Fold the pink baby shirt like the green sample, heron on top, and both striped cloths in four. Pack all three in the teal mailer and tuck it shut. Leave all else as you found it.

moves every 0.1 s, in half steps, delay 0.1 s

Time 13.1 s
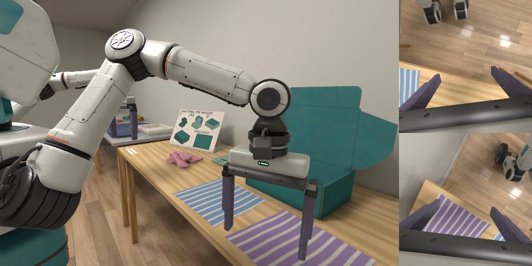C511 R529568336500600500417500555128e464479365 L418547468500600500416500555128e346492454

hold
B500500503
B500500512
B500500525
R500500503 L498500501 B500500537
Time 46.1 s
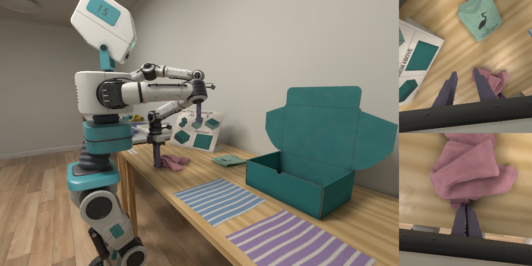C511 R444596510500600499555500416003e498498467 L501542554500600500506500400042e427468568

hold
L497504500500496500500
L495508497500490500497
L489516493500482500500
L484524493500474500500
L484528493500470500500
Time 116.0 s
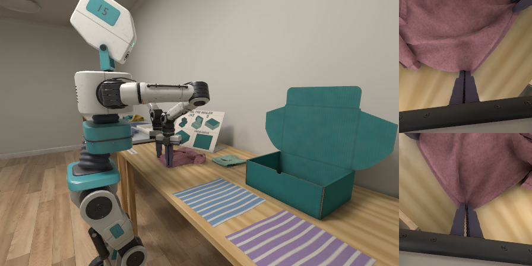C511 R460598515500600500598500478005e500499459 L439598556500600500469500405002e400495610

R497488497498512501500 L482486491500468500500
R497480497500514500500 L484480493500466500500
R499476498500514500500 L486476493500468500500
R500474500500512500500 L491474495500472500500
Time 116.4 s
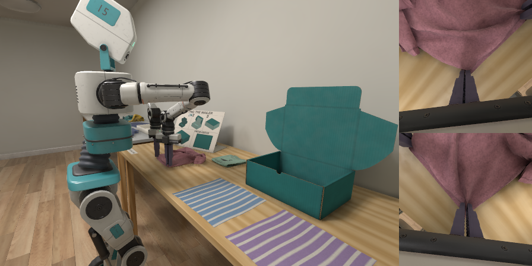C511 R460595514500600500595500469005e500498458 L435595554501600500492500400002e398494611

R500472500500512500500 L495472497498476501500
R500470500499512498500 L497470497498480501500
R502468499497512500500 L500468500501484502500
R504466502500512500500 L503462500500486500500e493474501
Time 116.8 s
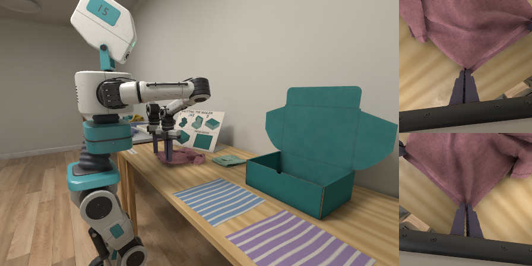C511 R460588514500600499592500461005e500494457 L434588554500600500509500400002e396491612

R506462501500512500500 L504460502500486500500e493472498
R507458502500510500500 L505456503500488500500e488474502
R508454504500510500500 L507452505500490500500e489474499
R509450505500510500500 L509448505500492500500
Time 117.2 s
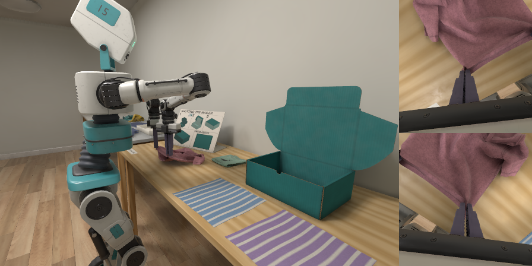C511 R461579515500600500588500453005e500489454 L435578554501600500519499402002e393485612

R510452502498508501500 L511448507501494502500
R507464502500506500500 L509460505
R504478502500504500500 L507476502
R501490502 L504490502
